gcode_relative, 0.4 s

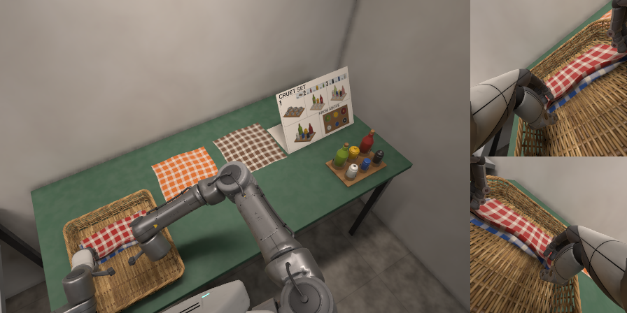R 595 101 51, 15 2 -99, 98 14 15, 30, tips 15 28 134, 25 74 135, 7 74 135, -12 75 131. L 564 303 51, 15 2 -99, -98 -15 -15, 31, tips 15 -27 134, 25 -74 135, 6 -75 135, -11 -75 131. Base. Camera 1 -39 1165, 59 -22 -78, -36 -93 -1

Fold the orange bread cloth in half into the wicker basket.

T1 G91 G1 X-8.6 Y-1.1 Z43.7 A-0.6 B4.0 C-0.1 S33.7
T1 M100 (thumb) 0.0 -1.6 0.0
T1 M100 (index) 0.0 1.8 -0.1
T1 M100 (middle) 0.0 1.9 -0.1
T1 M100 (ring) 0.0 2.0 0.0
T2 G91 G1 X-8.1 Y-1.4 Z43.2 A-0.4 B3.8 C0.0 S33.2
